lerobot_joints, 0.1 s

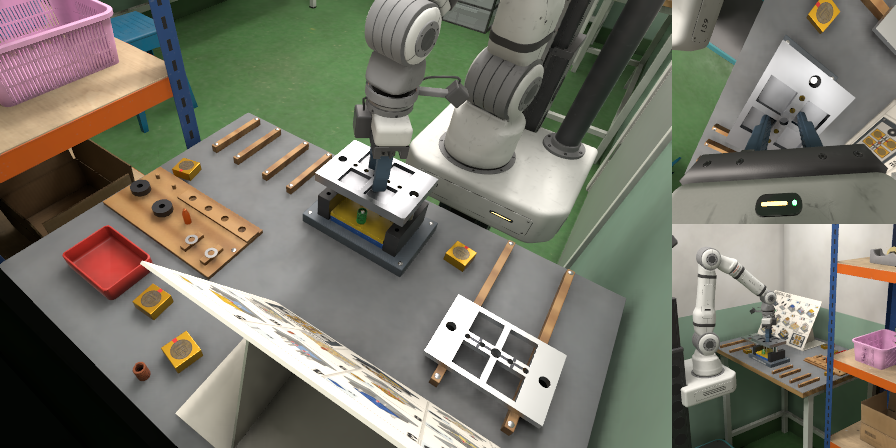R joints 11 0 131 0 48 39, 395 -65 122, 0 0 -100, 77 64 0, 38. Torso joints 393. Camera 850 153 545, -57 -36 -74, -58 81 6
{"j1.pos": 11.0, "j2.pos": 0.2, "j3.pos": 131.4, "j4.pos": -0.1, "j5.pos": 48.3, "j6.pos": 39.5, "grip.pos": 35, "t1.pos": 392.9}

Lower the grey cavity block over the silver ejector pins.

{"j1.pos": 10.9, "j2.pos": 0.2, "j3.pos": 131.6, "j4.pos": -0.1, "j5.pos": 48.1, "j6.pos": 39.6, "grip.pos": 0, "t1.pos": 393.5}
